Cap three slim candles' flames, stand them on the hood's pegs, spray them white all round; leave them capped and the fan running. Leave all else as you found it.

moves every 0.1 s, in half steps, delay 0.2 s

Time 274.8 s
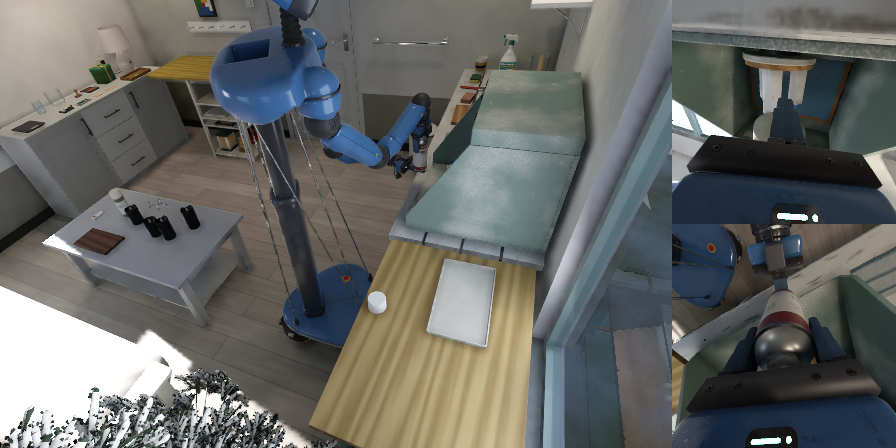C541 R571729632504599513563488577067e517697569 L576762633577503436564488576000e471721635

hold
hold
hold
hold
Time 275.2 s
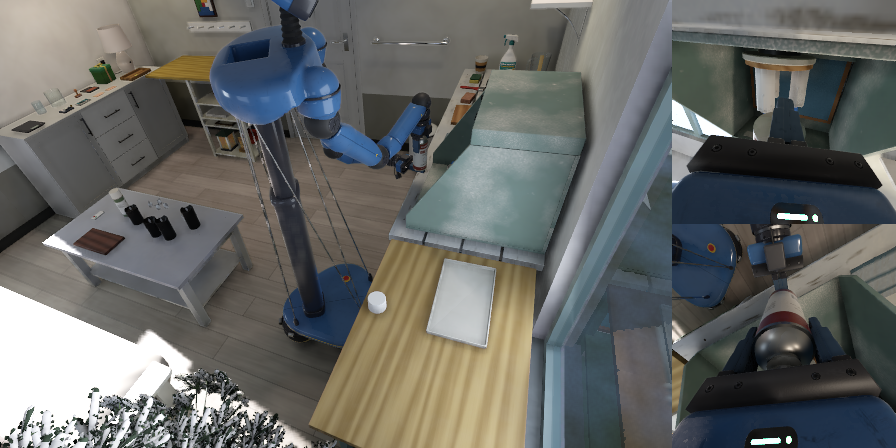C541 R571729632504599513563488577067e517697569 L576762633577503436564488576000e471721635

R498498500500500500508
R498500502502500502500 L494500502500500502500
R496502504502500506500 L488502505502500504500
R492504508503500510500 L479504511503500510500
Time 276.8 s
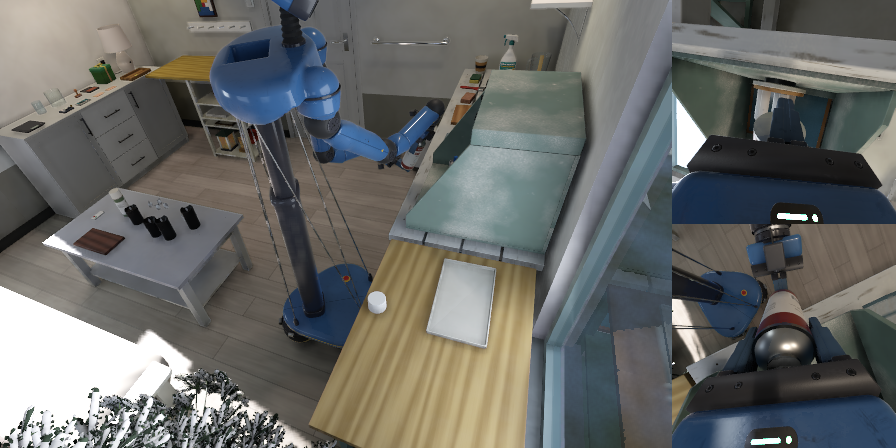C541 R566733637471592525563499578067e525691569 L560765642572537441564501577000e459722628

R490522505 L504484496
R490526505 L506480496
R488530505 L506478494
R488534505 L508476494
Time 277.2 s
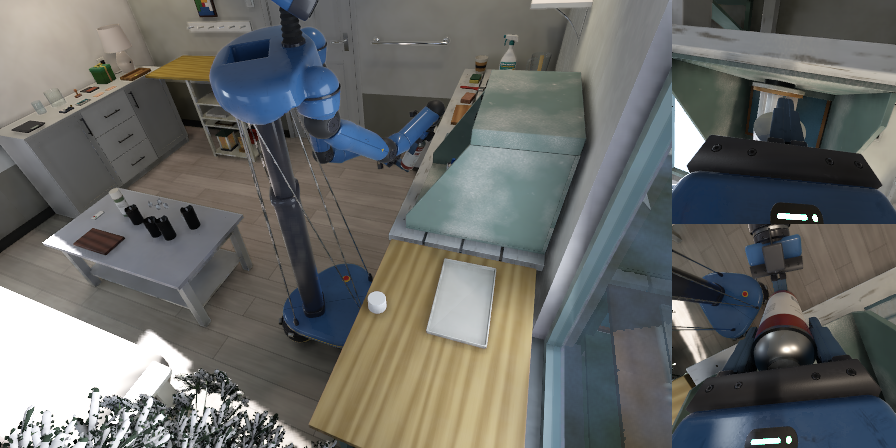C541 R566735638470592524563500578067e525691570 L560766642571538441563501577000e459722628

R486538507 L508474494
hold
hold
hold
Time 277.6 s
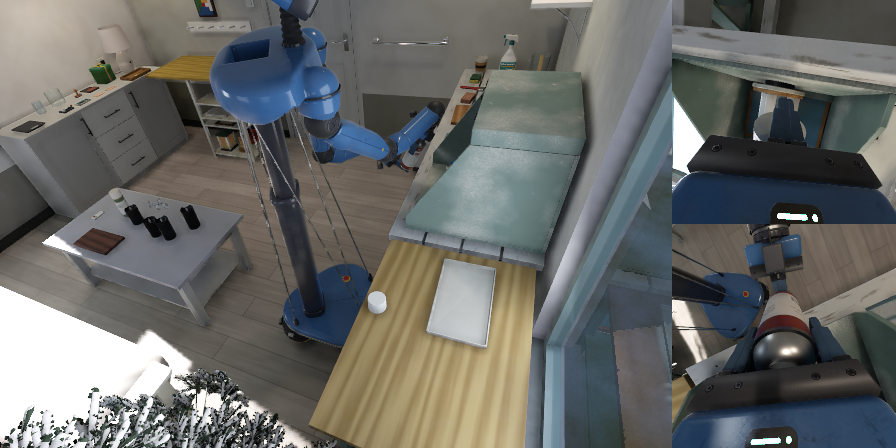C541 R566735638469592524562501578068e525690570 L560766642571539441563502578000e458721628

L510472495
hold
hold
R484536505
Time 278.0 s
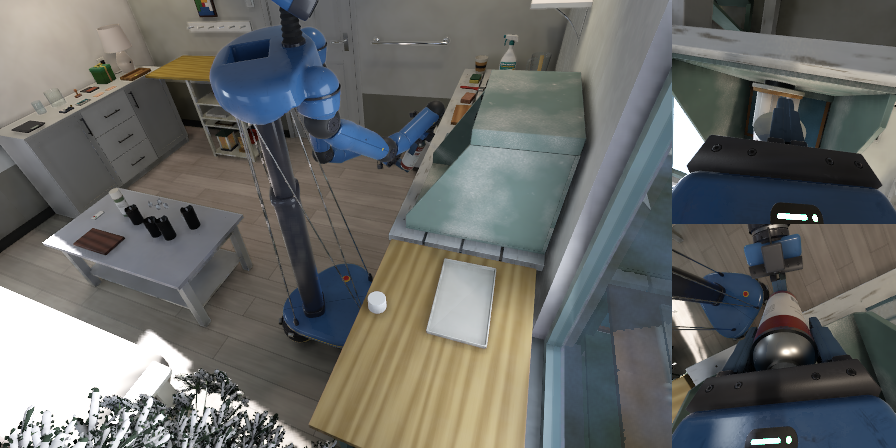C541 R566735638469592524562501578068e525690570 L560766642571539441563502578000e458721628

L510470495
R484536507
hold
R484538507
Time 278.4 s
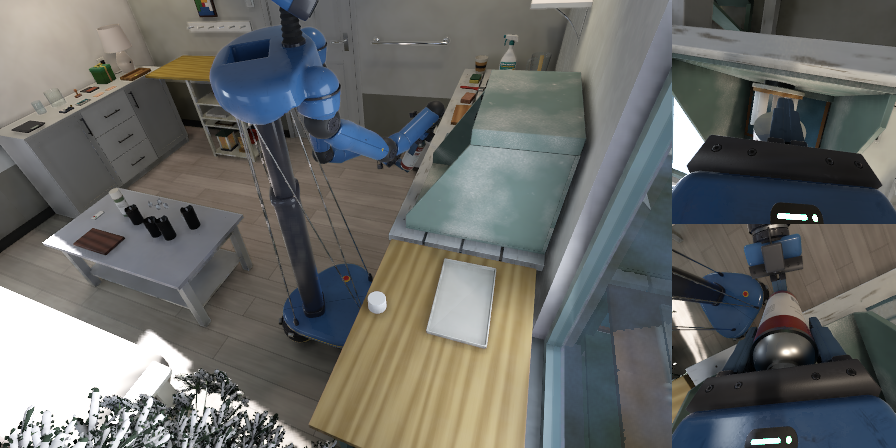C541 R566735638470592524562500578068e525690570 L560766642571539441563502578000e458721627

hold
hold
hold
hold
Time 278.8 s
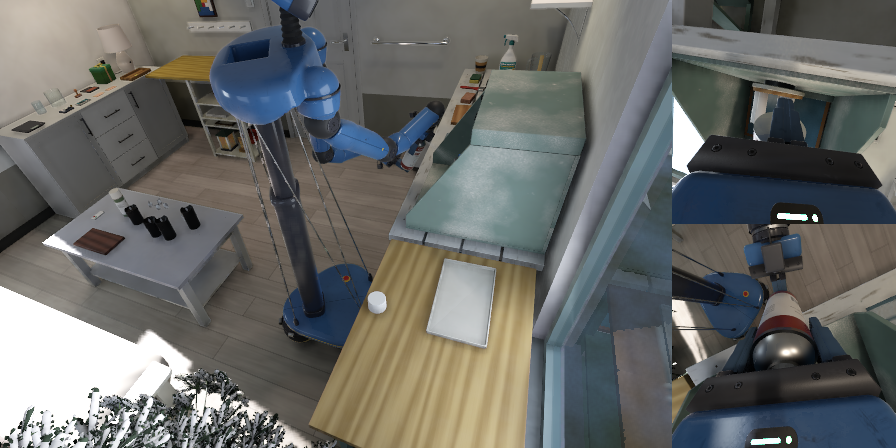C541 R566736638470592524562501578068e525690570 L560766642571539441563502578000e458721627

hold
hold
hold
hold
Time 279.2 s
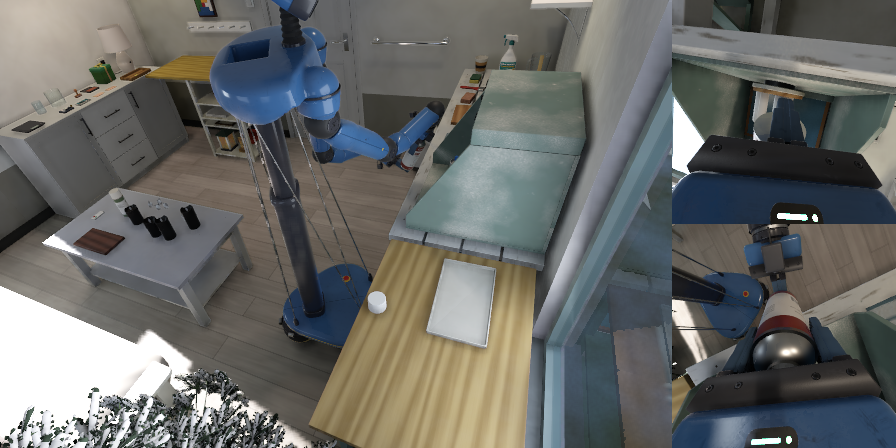C541 R566736638470592524562501578068e525690570 L560766642571539441563502578000e458721627

hold
hold
hold
hold
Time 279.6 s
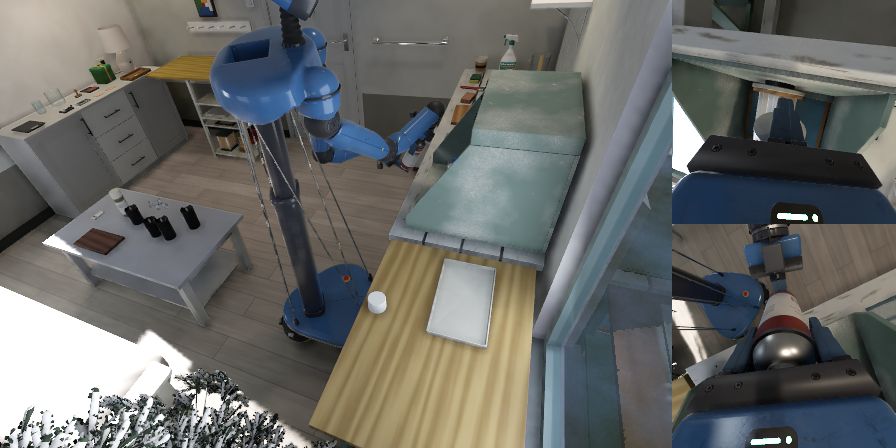C541 R566736638470592524562501578068e525690570 L560766642571539441563502578000e458721627

hold
hold
hold
hold
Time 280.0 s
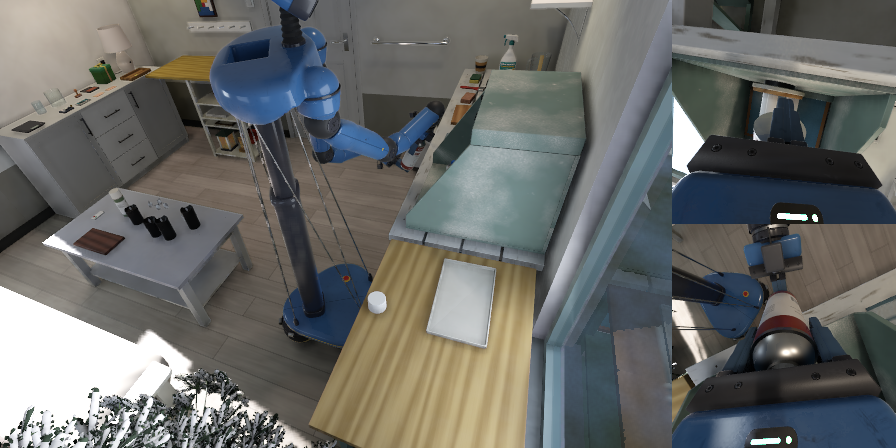C541 R566736638470592524562501578068e525690570 L560766642571539441563502578000e458721627

hold
hold
hold
hold
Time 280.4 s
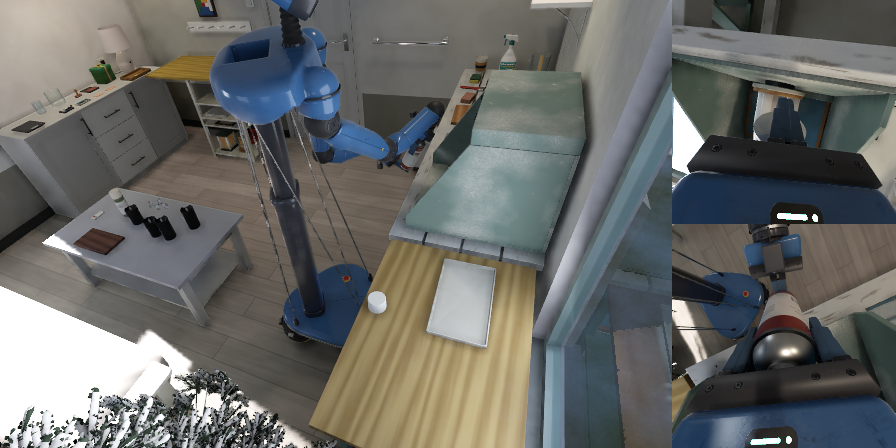C541 R566736638470592524562501578068e525690570 L560766642571539441563502578000e458721627

hold
hold
hold
hold
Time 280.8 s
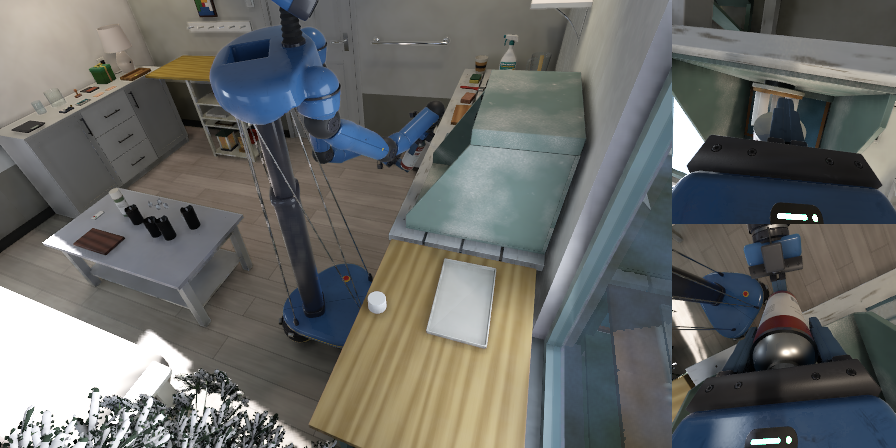C541 R566736638470592524562501578068e525690570 L560766642571539441563502578000e458721627

hold
hold
hold
hold
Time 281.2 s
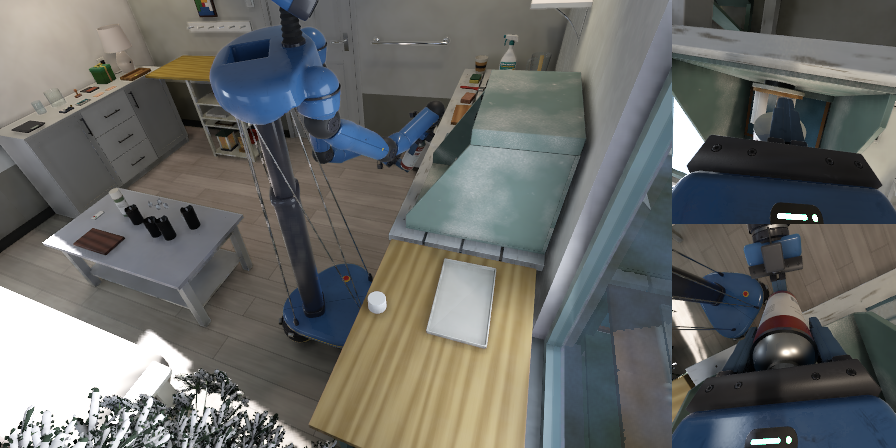C541 R566736638470592524562501578068e525690570 L560766642571539441563502578000e458721627

hold
hold
hold
hold
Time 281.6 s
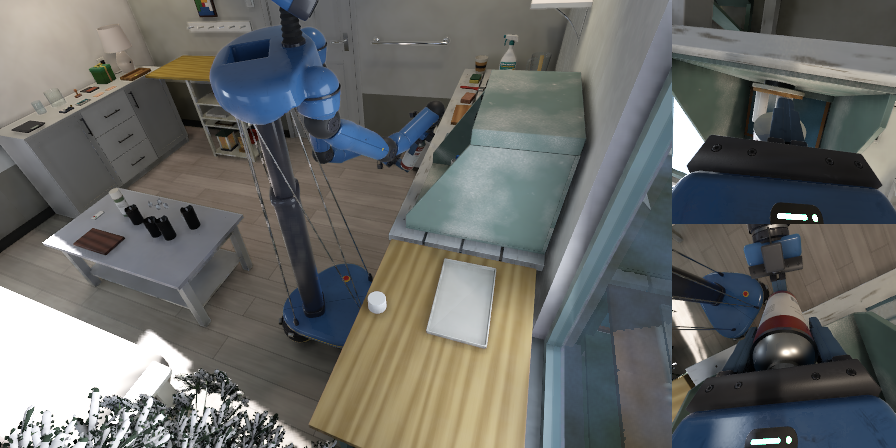C541 R566736638470592524562501578068e525690570 L560766642571539441563502578000e458721627

hold
hold
hold
hold
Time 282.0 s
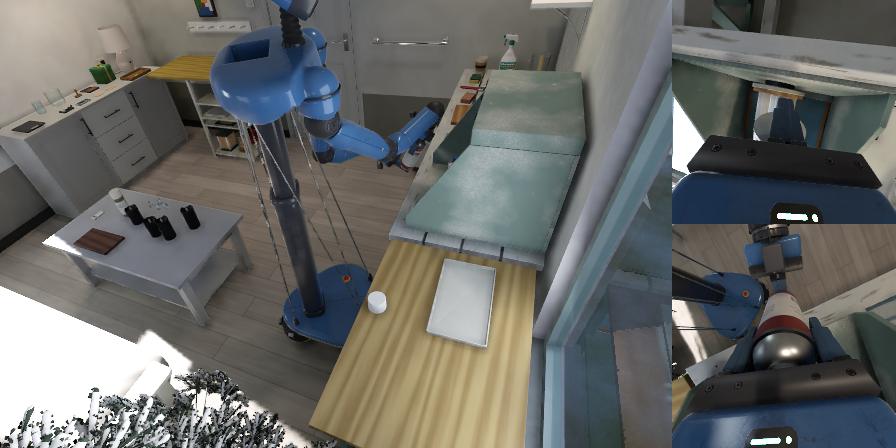C541 R566736638470592524562501578068e525690570 L560766642571539441563502578000e458721627

hold
hold
hold
hold
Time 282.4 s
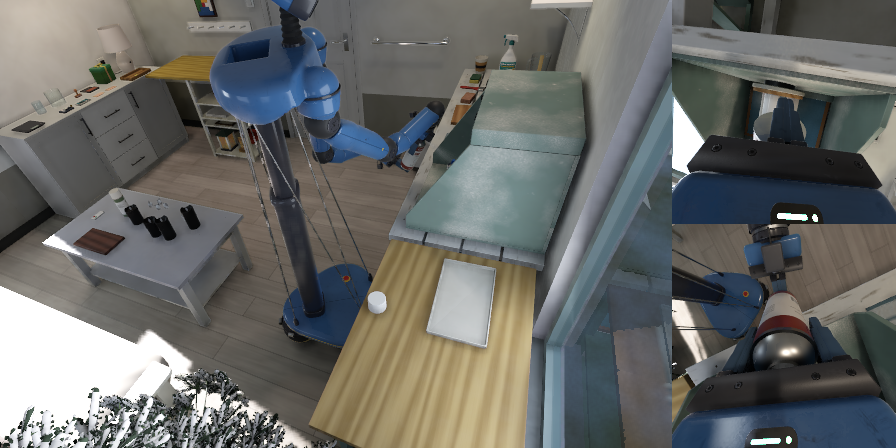C541 R566736638470592524562501578068e525690570 L560766642571539441563502578000e458721627

hold
hold
hold
hold
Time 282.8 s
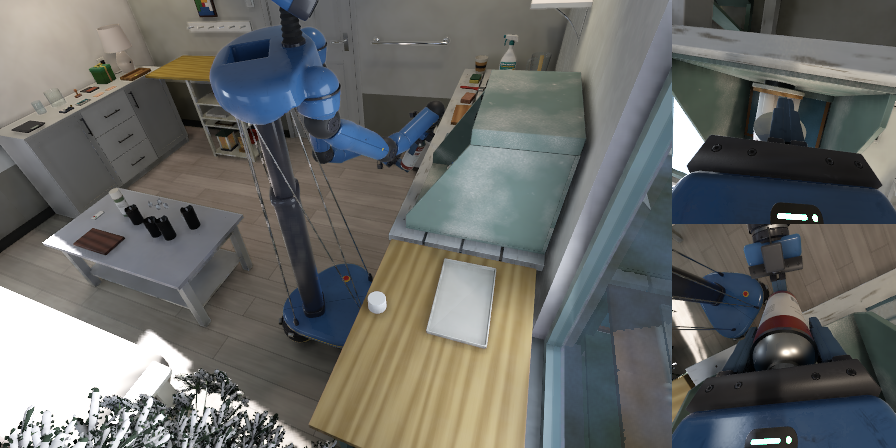C541 R566736638470592524562501578068e525690570 L560766642571539441563502578000e458721627

hold
hold
hold
hold
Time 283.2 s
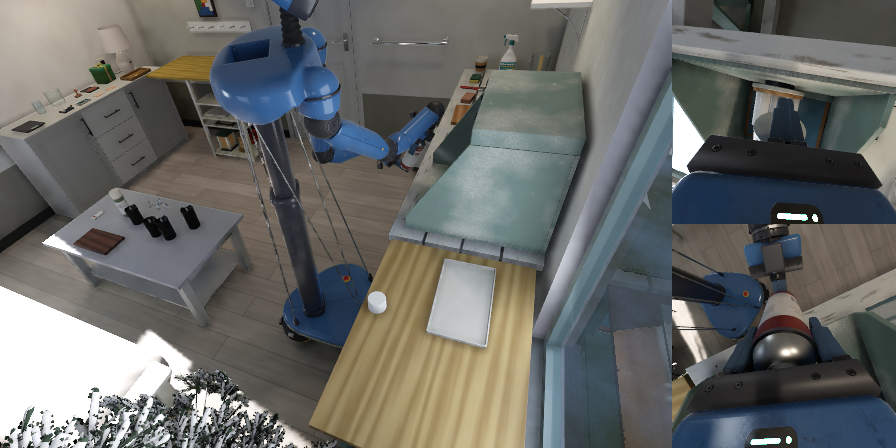C541 R566736638470592524562501578068e525690570 L560766642571539441563502578000e458721627

hold
hold
R486536505
R488530503 L510474495
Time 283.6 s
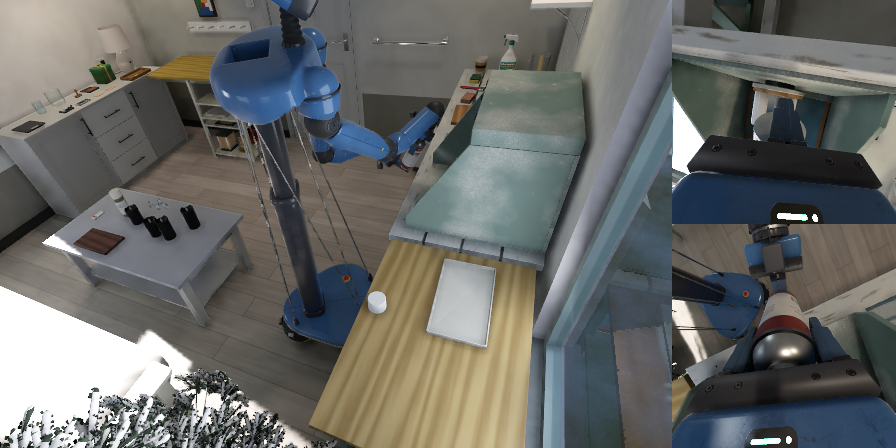C541 R566736638470592524562501578068e525690570 L560766642571539441563502578000e458721627

R488522501 L508480496
R490516501 L504486498
R494510500500500496500 L504490498498502492500
R498506496497502490500 L516490493495502486500
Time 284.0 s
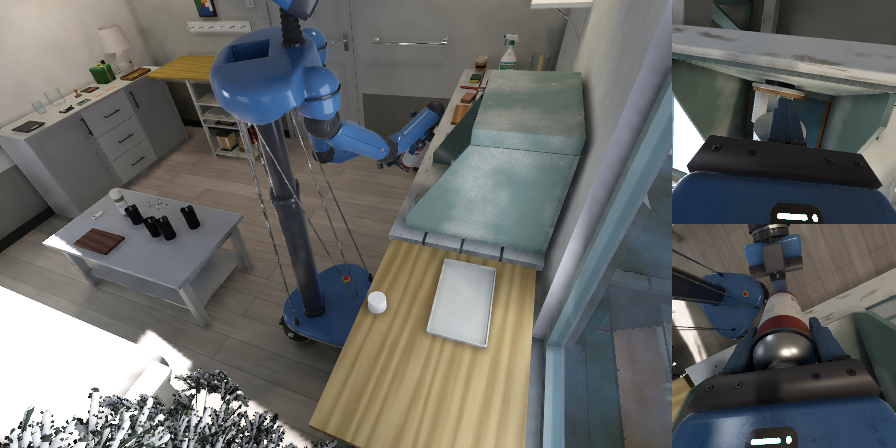C541 R566735638470592524563500578068e525691570 L560766642571538441563501577000e459722628

R502506494493502482500 L529488486491504477500
R504504492491502477500 L535486480491504475500
R507502488491502477500 L537486478491502475500
R509502486493502478500 L539482478490502473500
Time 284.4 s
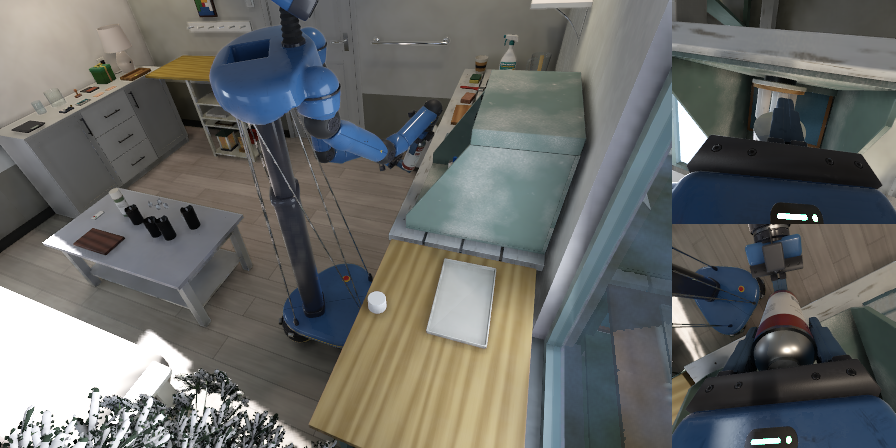C541 R567734637479595521563497577067e522693570 L564766640574529439565498576000e462722630

R511500485493502478500 L539480476490502473500
R513498483491502477500 L542478474491502475500
R515496483491500479510 L539478476491500477500
R509498488495500486503 L525484485495500484500
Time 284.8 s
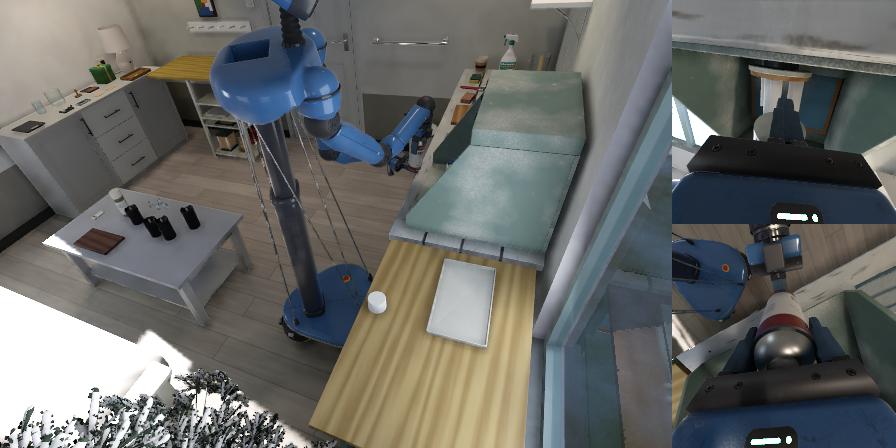C541 R569732634496599515563491577067e518696569 L572764635576511436565492576000e468721634

R500502494 L508492494
R496496496500500500500
R496488496
R498488498
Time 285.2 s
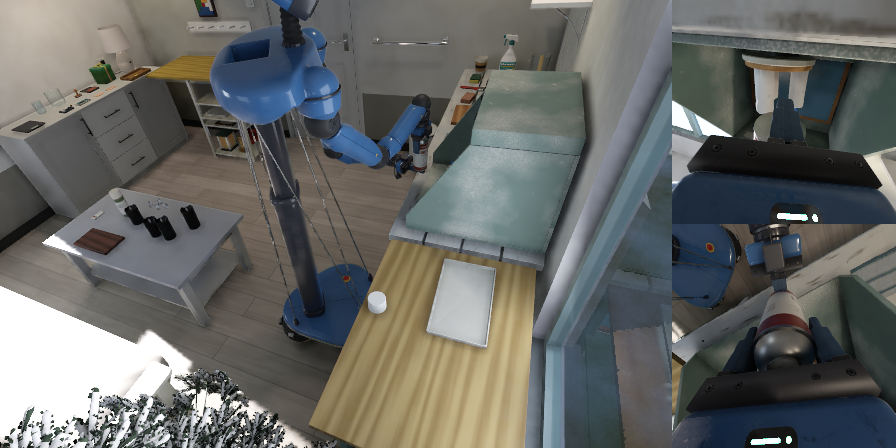C541 R571731632504599513563488577070e517697569 L576762633577503436564488576000e471721635

hold
hold
R500500500500500500460
R500500498500500500460
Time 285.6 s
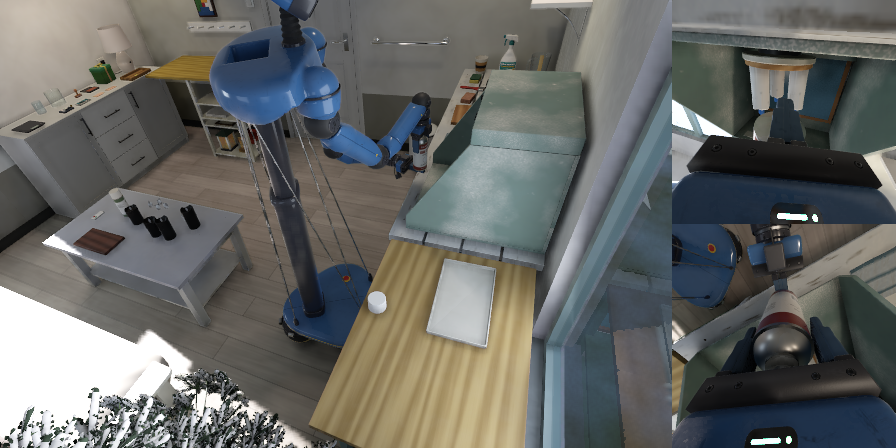C541 R571729632504599513563488577070e517697569 L576762633577503436564488576000e471721635

R500498498500500500490
R498498498500500500490
R498498500500500500490
hold
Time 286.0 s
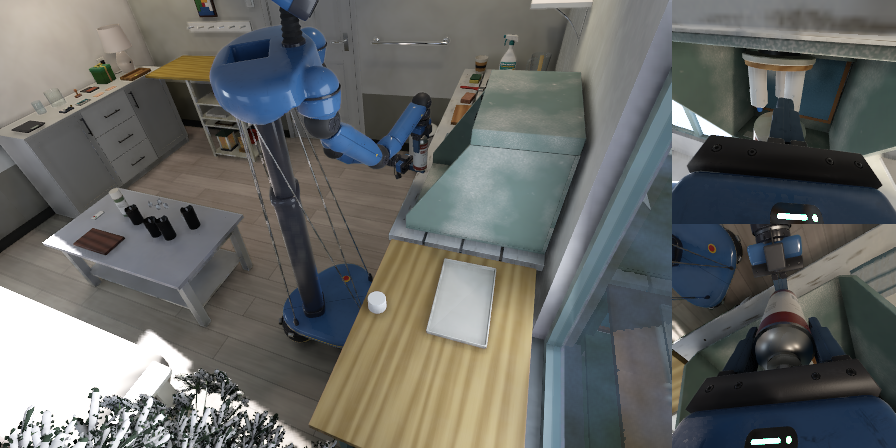C541 R571729632503599513563488577067e517697569 L576762633577503436564488576000e471721635

hold
hold
hold
hold
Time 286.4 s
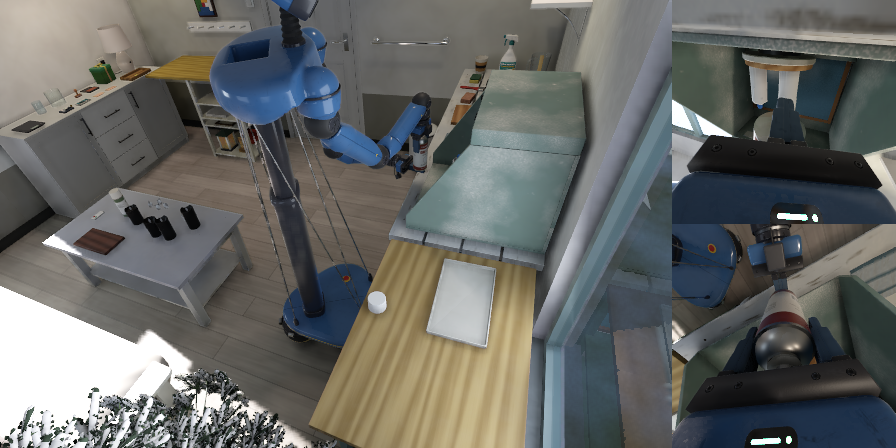C541 R571729632503599513563488577067e517697569 L576762633577503436564488576000e471721635

hold
hold
hold
hold
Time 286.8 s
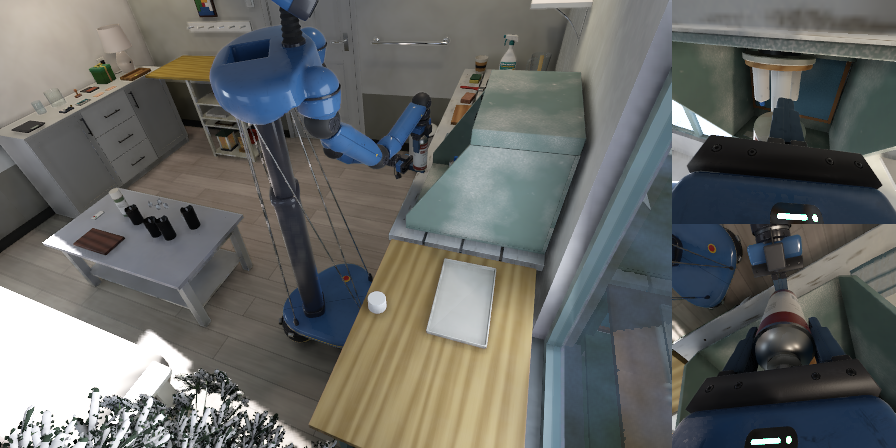C541 R571729632503599513563488577067e517697569 L576762633577503436564488576000e471721635

hold
hold
hold
hold
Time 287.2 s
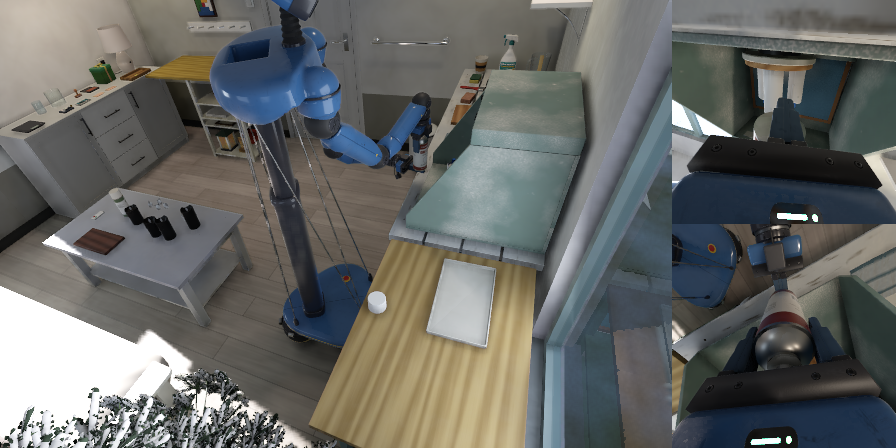C541 R571729632503599513563488577067e517697569 L576762633577503436564488576000e471721635

hold
hold
hold
hold
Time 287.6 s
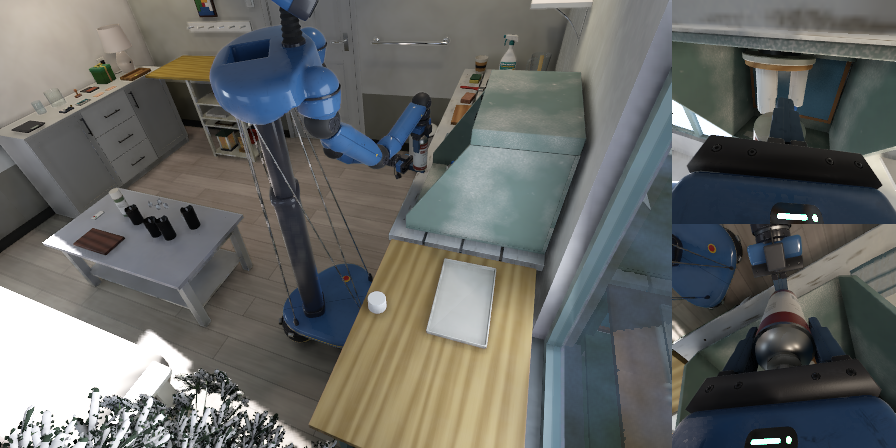C541 R571729632503599513563488577067e517697569 L576762633577503436564488576000e471721635

hold
hold
hold
hold
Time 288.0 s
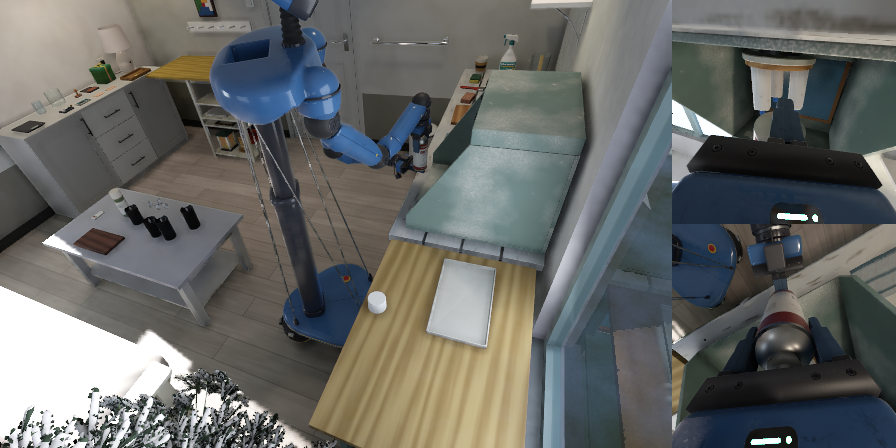C541 R571729632503599513563488577067e517697569 L576762633577503436564488576000e471721635

hold
hold
hold
hold
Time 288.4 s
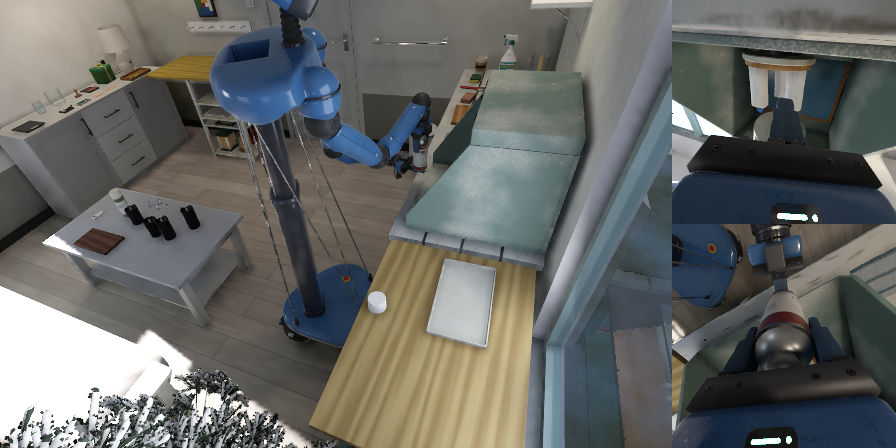C541 R571729632503599513563488577067e517697569 L576762633577503436564488576000e471721635

hold
hold
hold
hold
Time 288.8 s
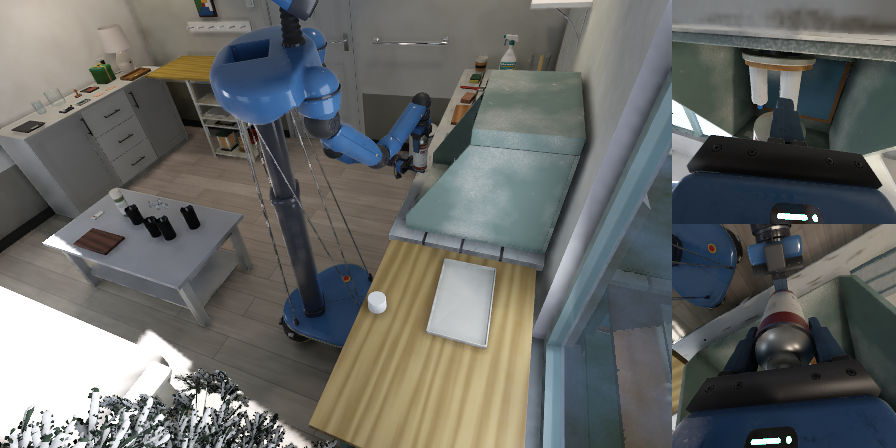C541 R571729632503599513563488577067e517697569 L576762633577503436564488576000e471721635

hold
hold
hold
hold
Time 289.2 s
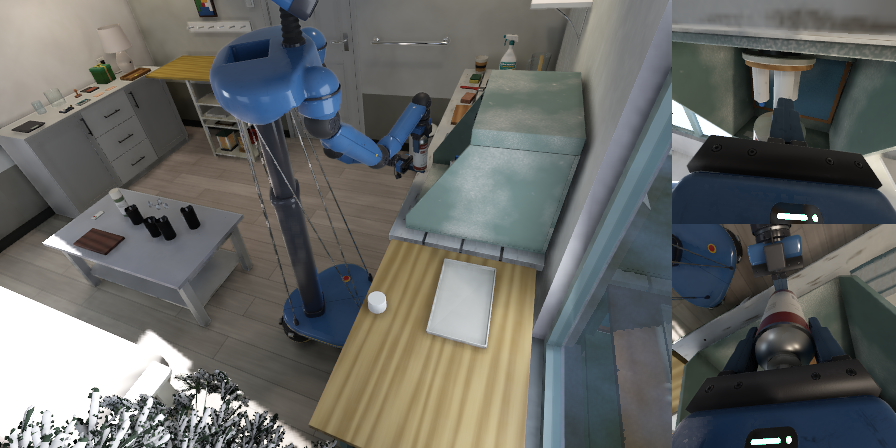C541 R571729632503599513563488577067e517697569 L576762633577503436564488576000e471721635

hold
hold
hold
hold
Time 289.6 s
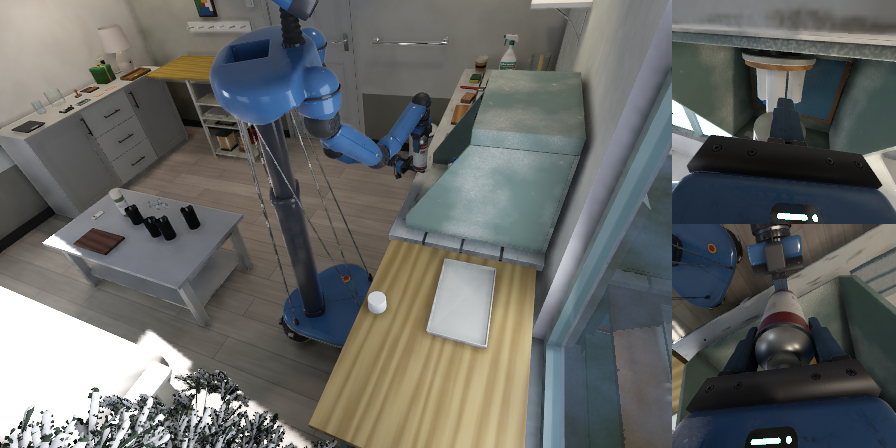C541 R571729632503599513563488577067e517697569 L576762633577503436564488576000e471721635

hold
hold
hold
hold
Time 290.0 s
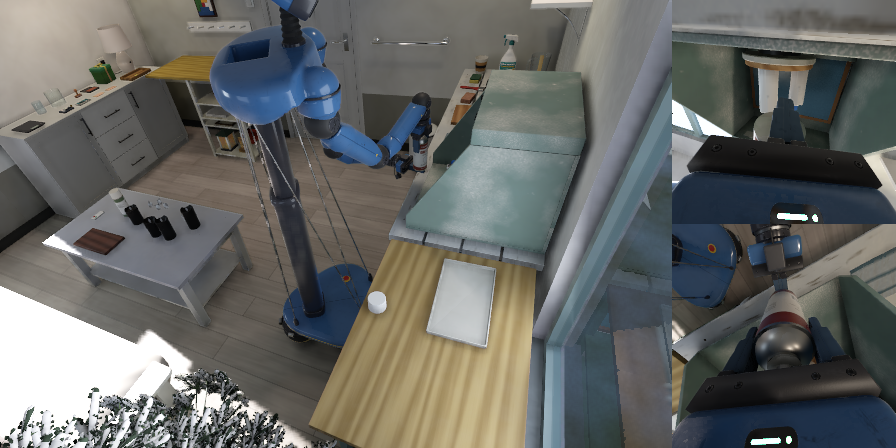C541 R571729632503599513563488577067e517697569 L576762633577503436564488576000e471721635

hold
hold
hold
hold
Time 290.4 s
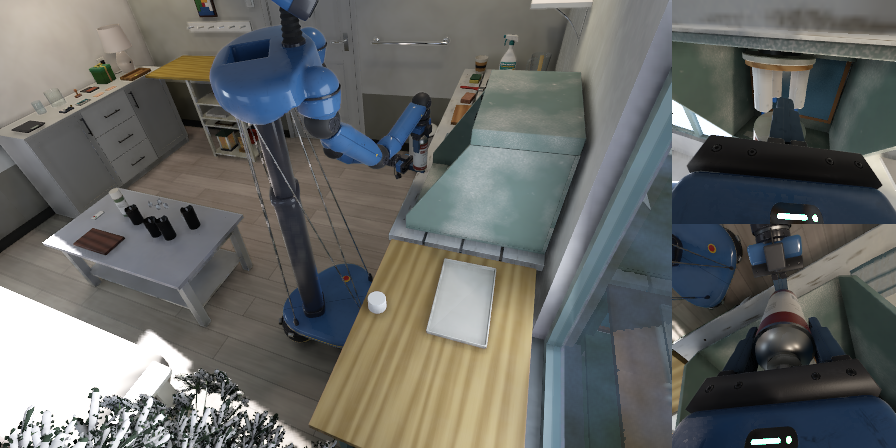C541 R571729632503599513563488577067e517697569 L576762633577503436564488576000e471721635

hold
hold
hold
hold
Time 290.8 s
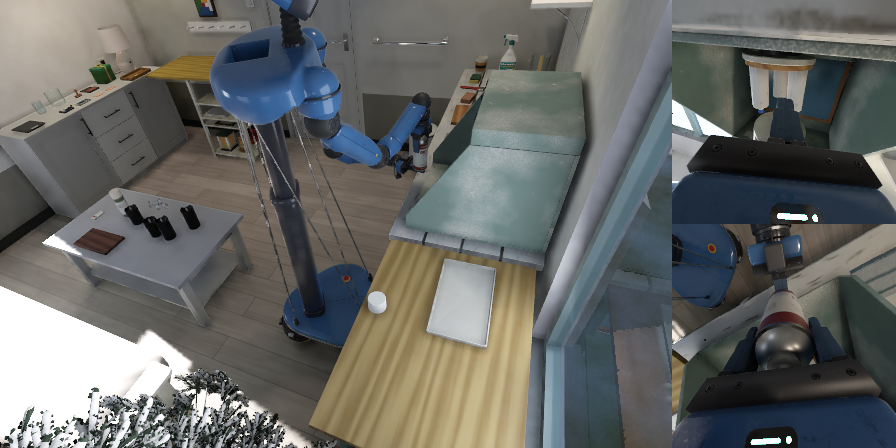C541 R571729632503599513563488577067e517697569 L576762633577503436564488576000e471721635

hold
hold
hold
hold
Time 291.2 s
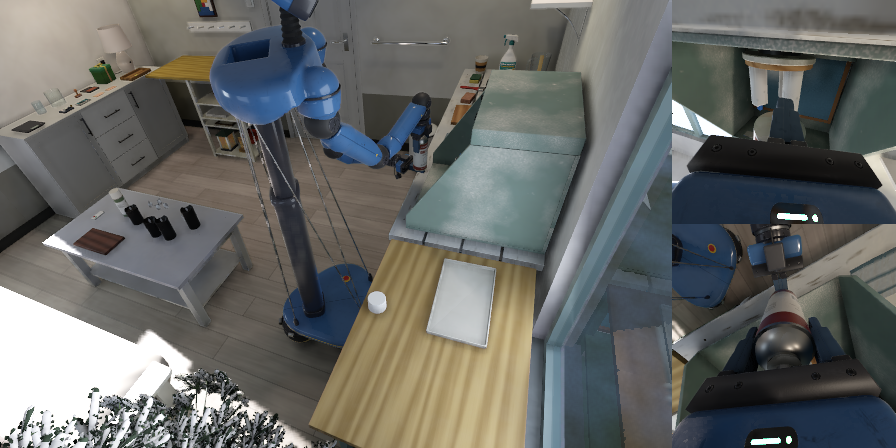C541 R571729632503599513563488577067e517697569 L576762633577503436564488576000e471721635

hold
hold
hold
hold
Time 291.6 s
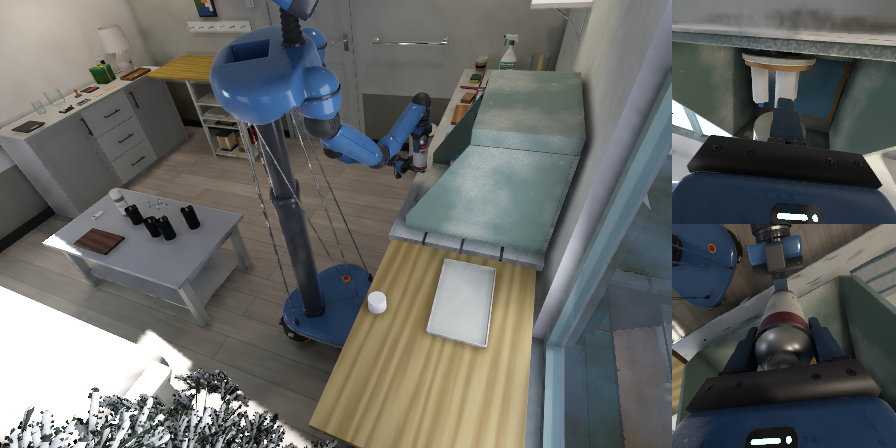C541 R571729632503599513563488577067e517697569 L576762633577503436564488576000e471721635

hold
hold
hold
hold
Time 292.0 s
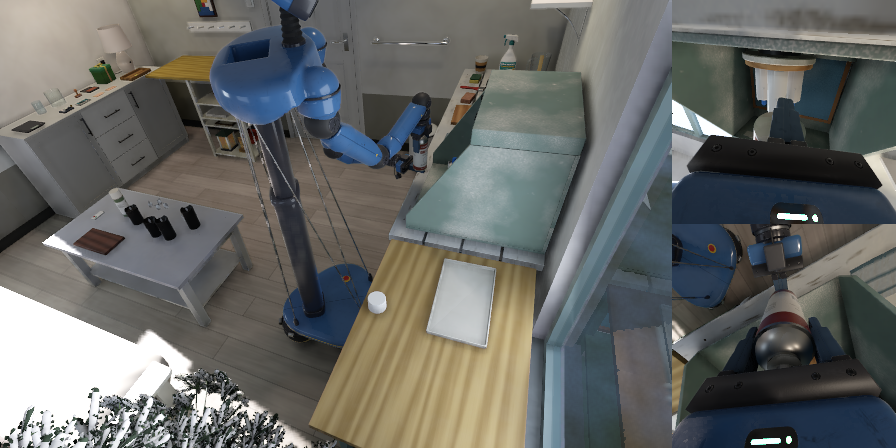C541 R571729632503599513563488577067e517697569 L576762633577503436564488576000e471721635

hold
hold
hold
hold
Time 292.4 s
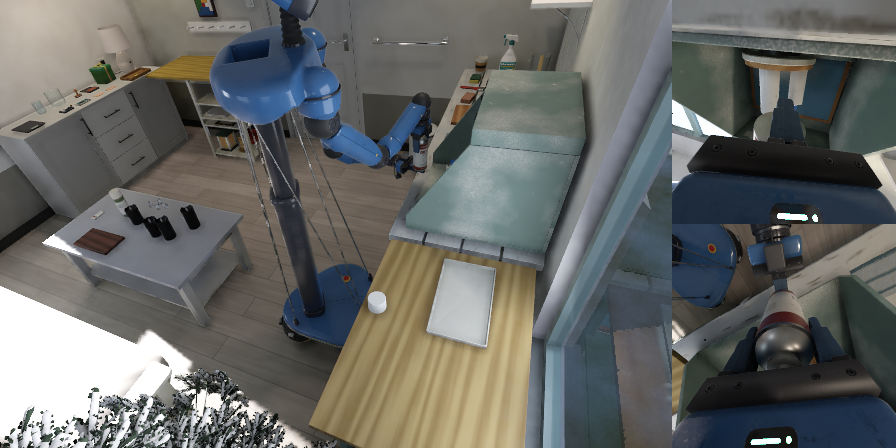C541 R571729632503599513563488577067e517697569 L576762633577503436564488576000e471721635

hold
hold
hold
hold
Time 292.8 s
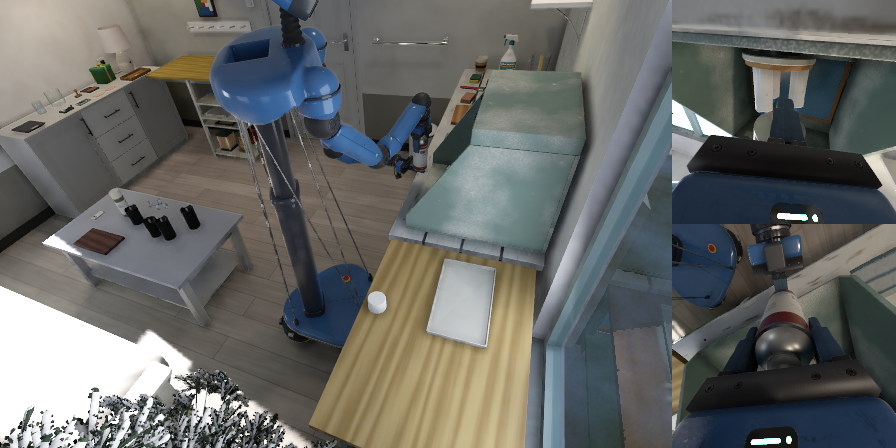C541 R571729632503599513563488577067e517697569 L576762633577503436564488576000e471721635

hold
hold
hold
hold
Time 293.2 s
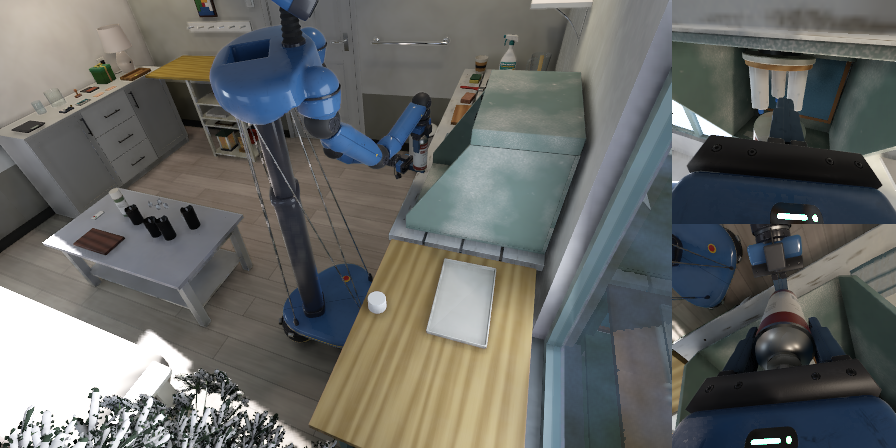C541 R571729632503599513563488577067e517697569 L576762633577503436564488576000e471721635

hold
hold
hold
hold
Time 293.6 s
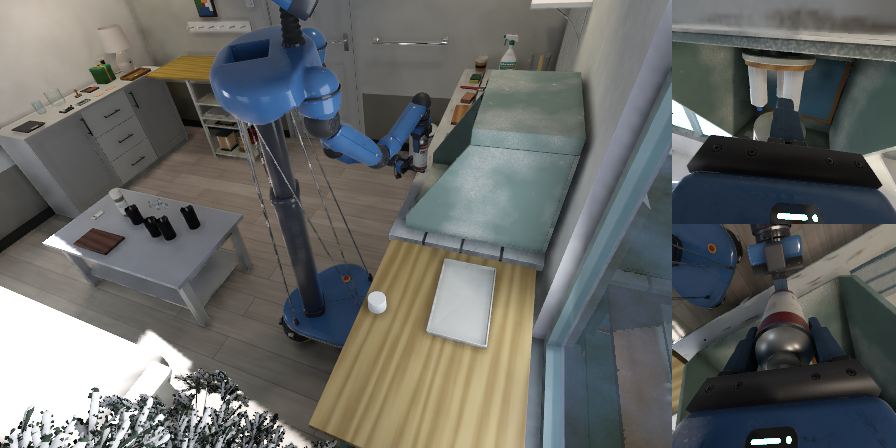C541 R571729632503599513563488577067e517697569 L576762633577503436564488576000e471721635

hold
hold
hold
hold
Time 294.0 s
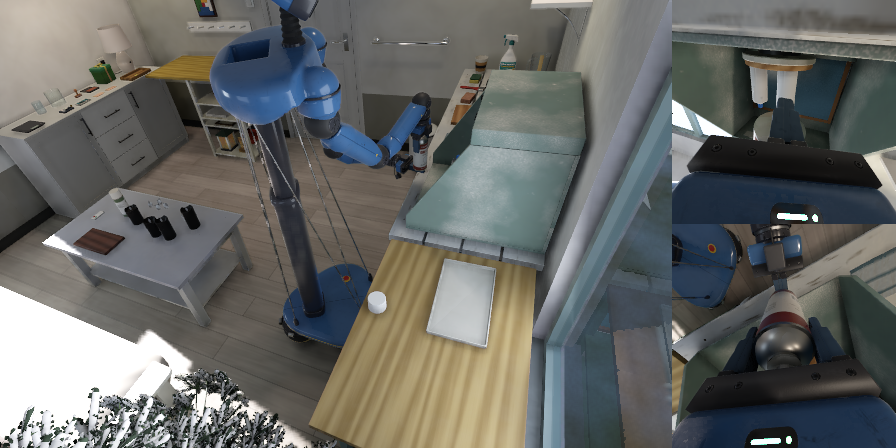C541 R571729632503599513563488577067e517697569 L576762633577503436564488576000e471721635

hold
hold
hold
hold
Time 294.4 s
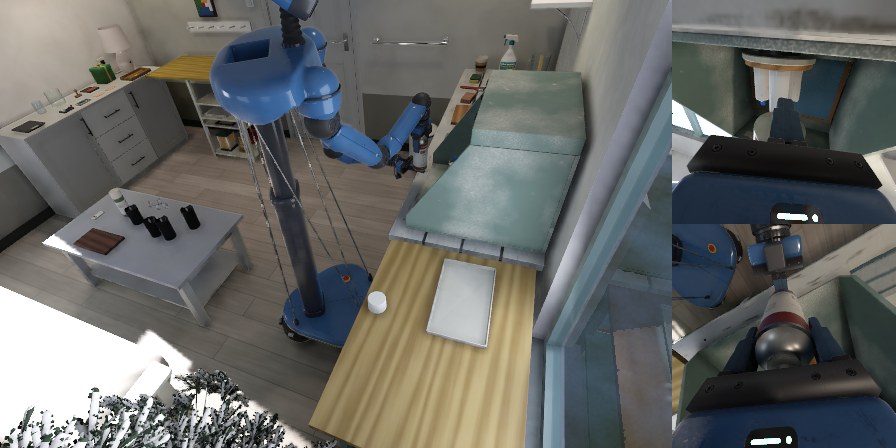C541 R571729632503599513563488577067e517697569 L576762633577503436564488576000e471721635

hold
hold
hold
hold
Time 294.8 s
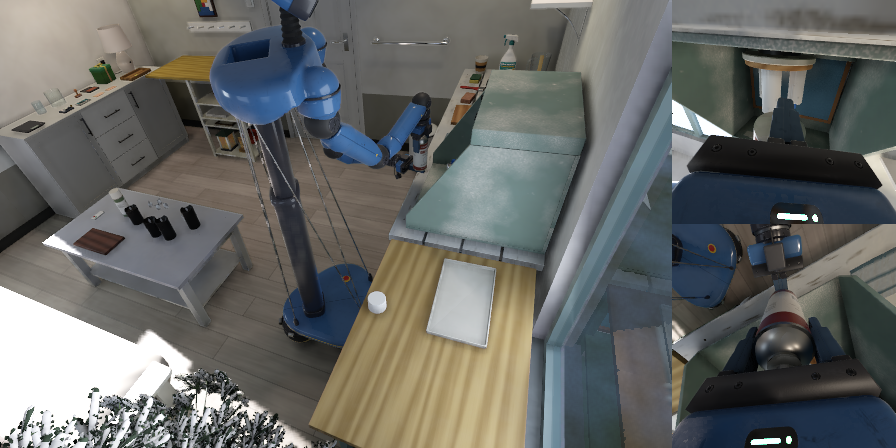C541 R571729632503599513563488577067e517697569 L576762633577503436564488576000e471721635

hold
hold
hold
hold
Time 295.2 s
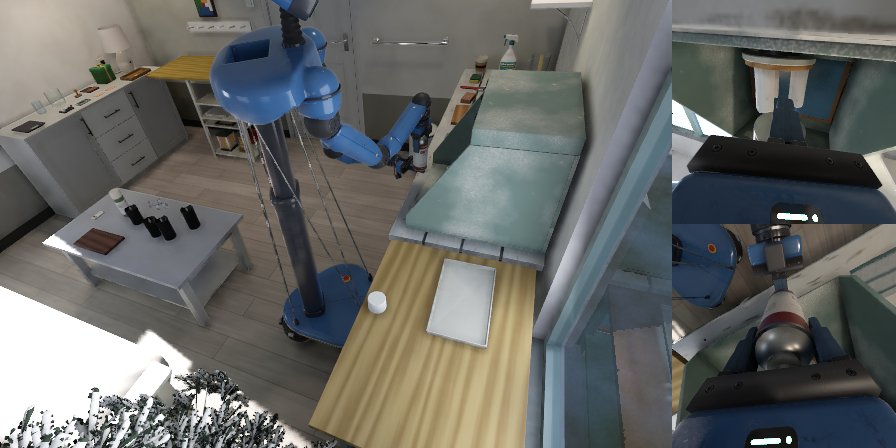C541 R571729632503599513563488577067e517697569 L576762633577503436564488576000e471721635

hold
hold
hold
hold
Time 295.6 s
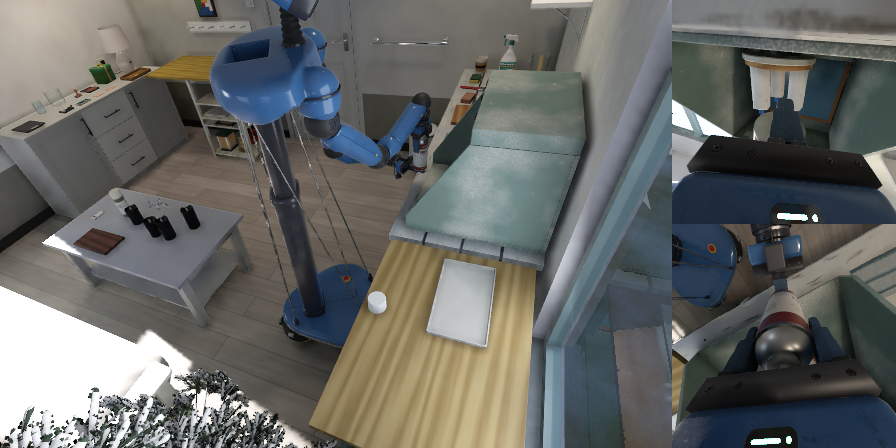C541 R571729632503599513563488577067e517697569 L576762633577503436564488576000e471721635

hold
hold
hold
hold
